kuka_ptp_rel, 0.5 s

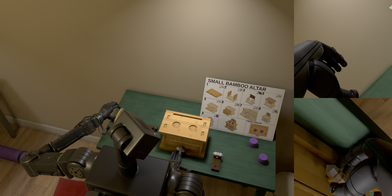R joints -12 13 -32 119 -31 -51 -132, 457 -100 48, 99 -1 12, 12 12 -99, 26, tips 13 20 104, 17 59 105, 3 57 105, -11 59 102, -23 61 92. L joints -10 66 -4 126 10 -18 53, 510 272 204, 66 -24 -71, -67 24 -70, 43, tips 12 -11 104, 18 -67 105, 3 -67 105, -10 -67 102, -24 -69 92. Torso joints 715. Base. Camera -415 -268 1342, 66 25 -70, 30 -95 -6

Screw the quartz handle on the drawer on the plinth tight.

R: PTP_REL {A1 0.25, A2 0.18, A3 0.67, A4 -0.14, A5 2.09, A6 1.55, A7 1.45}
R: GRIP(1.5)
R: SET_thumb({thumb_x -0.2, thumb_y 9.5, thumb_z -1.2})
R: SET_index({index_x 0.1, index_y -8.1, index_z -0.3})
R: SET_middle({middle_x -0.1, middle_y -4.4, middle_z 0.0})
R: SET_ring({ring_x 0.0, ring_y -9.7, ring_z 0.1})
R: SET_little({little_x -0.1, little_y -11.2, little_z -0.2})
L: PTP_REL {A1 -0.09, A2 -0.01, A3 0.08, A4 0.02, A5 -0.01, A6 0.02, A7 0.01}
L: GRIP(43.2)
